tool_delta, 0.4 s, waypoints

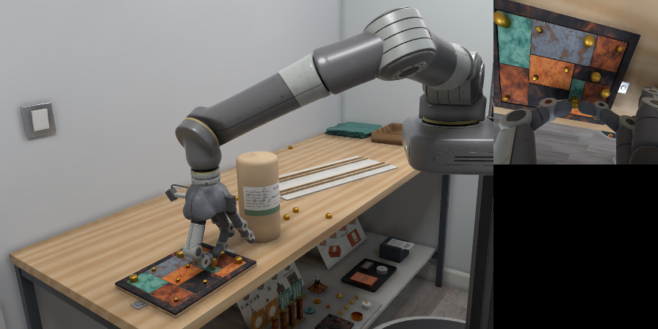R -99 472 908, 0 100 1, 51 -1 86, 9, tips 0 -19 158, 30 117 163, 0 14 161, -30 114 166. Base. Camera 510, -2 28 96, 100 5 0

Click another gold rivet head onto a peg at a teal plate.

R499500507501500499491t500506497i500496503m500490495r500500500 B501500500
